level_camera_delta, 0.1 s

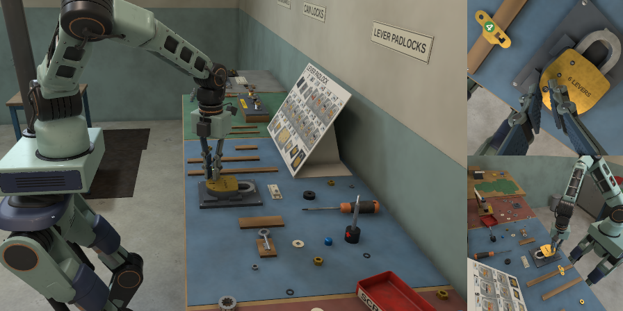R -53 529 1007, 1 100 0, 89 -1 -46, 13. Base. Camera 590, 1 43 90, 100 -1 0

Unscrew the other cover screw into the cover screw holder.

R500501500500500500494 B500500500
